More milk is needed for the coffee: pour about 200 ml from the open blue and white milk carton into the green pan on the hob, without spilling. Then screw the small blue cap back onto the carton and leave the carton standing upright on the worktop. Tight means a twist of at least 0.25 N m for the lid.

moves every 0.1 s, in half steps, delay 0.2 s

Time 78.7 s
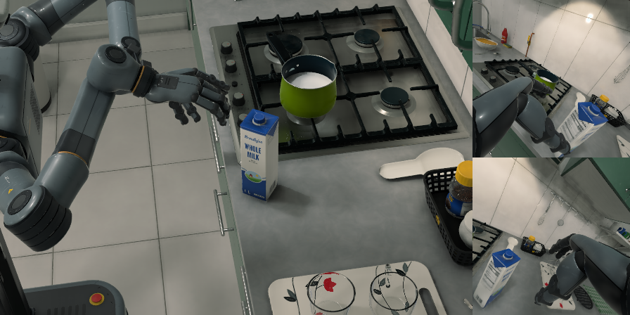C544 R479760553542591503589459479083t516497623i528596625m506597625r483596622e409745471 L479788596573550454446500416096t517513622i529396624m506393625r482393621e415751681

hold
hold
hold
hold
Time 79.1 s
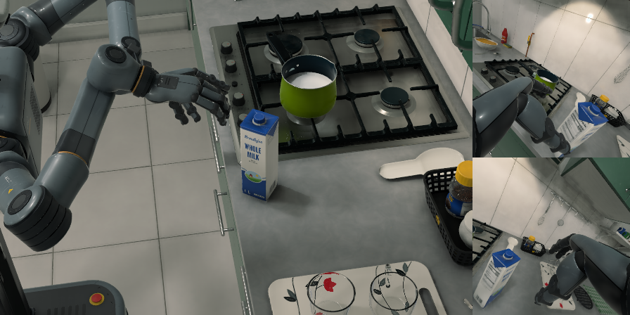C544 R479760553542591503589459479083t516497623i528596625m506597625r483596622e409745471 L479788596573550454447500416096t517513622i529396624m506393625r482393621e415751681

hold
hold
hold
hold
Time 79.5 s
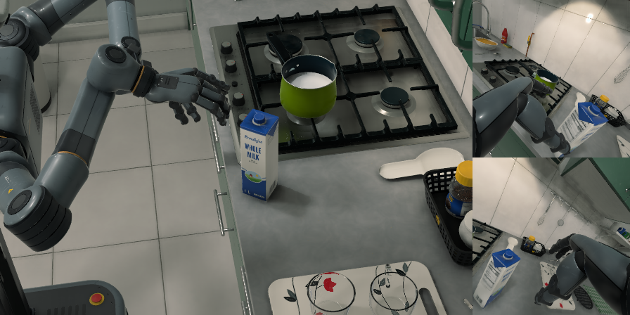C544 R479760553542591503589459479083t516497623i528596625m506597625r483596622e409745471 L479788596573550454447500416096t517513622i529396624m506393625r482393621e415751681

hold
hold
hold
hold
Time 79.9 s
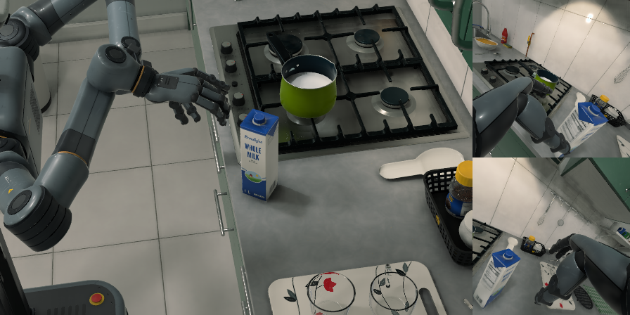C544 R479760553542591503589459479083t516497623i528596625m506597625r483596622e409745471 L479788596573550454447500416096t517513622i529396624m506393625r482393621e415751681

hold
hold
hold
hold
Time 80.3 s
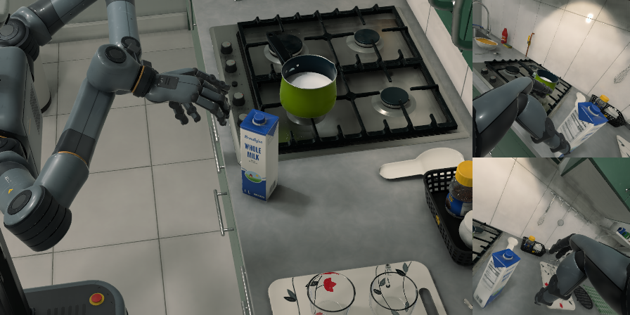C544 R479760553542591503589459479083t516497623i528596625m506597625r483596622e409745471 L479788596573550454447500416096t517513622i529396624m506393625r482393621e415751681

hold
hold
hold
hold
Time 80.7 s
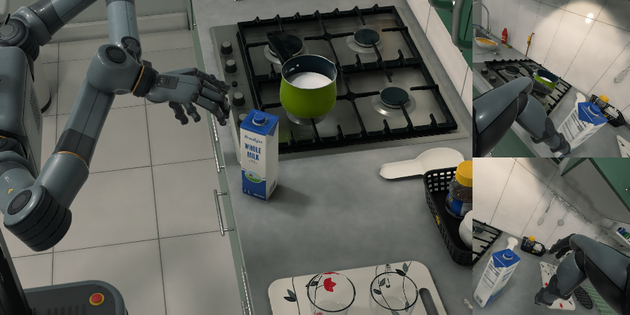C544 R479760553542591503589459479083t516497623i528596625m506597625r483596622e409745471 L479788596573550454447500416096t517513622i529396624m506393625r482393621e415751681

hold
hold
hold
hold
